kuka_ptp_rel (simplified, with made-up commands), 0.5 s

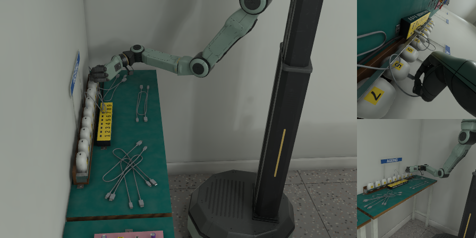R joints 15 25 67 78 -63 -166, 810 8 131, 97 15 -19, -16 99 -3, 0, tips 19 47 129, 25 63 131, 8 54 75, -13 51 67. Torso joints 653. Base. Camera 143 1732 1114, 11 -82 -56, -99 -16 4

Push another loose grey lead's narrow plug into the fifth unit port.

PTP_REL {A1 0.04, A2 -0.39, A3 1.97, A4 -0.73, A5 -0.37, A6 1.63}
GRIP(6.1)
SET_thumb({thumb_x -1.7, thumb_y -28.6, thumb_z 11.1})
SET_index({index_x -5.0, index_y 31.1, index_z 11.2})
SET_middle({middle_x -0.2, middle_y -2.4, middle_z 11.7})
SET_ring({ring_x 0.1, ring_y -3.1, ring_z 12.1})
